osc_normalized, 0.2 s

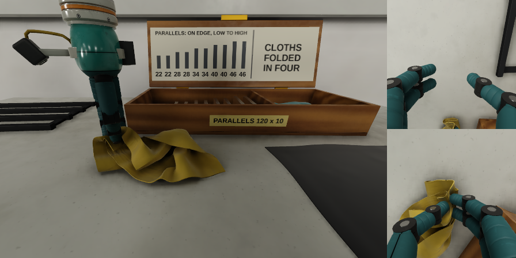R 439 131 51, 1 2 -100, 89 46 2, 0, tips 0 -12 146, 12 5 147, -12 6 147. L 405 404 146, 1 0 -100, 100 1 1, 44, tips 0 31 146, 12 -30 147, -12 -30 146. Base. Head 0 24. Camera 197 0 162, 91 0 -41, 0 -100 0

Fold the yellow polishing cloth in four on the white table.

[0.015, 0.048, -0.046, -0.002, 0.005, 0.045, 1.00, 0.000, 0.000, 0.000, 0.000, 0.000, 0.000, 0.000, 0.000, 0.000, 0.000, 0.000, 0.000, 0.000, 0.000, 0.000, 0.31, 0.000, 0.000, 0.000, 0.000, 0.000, 0.000, 0.000, 0.000, 0.000, 0.000, 0.000, 0.000, 0.000, 0.000]
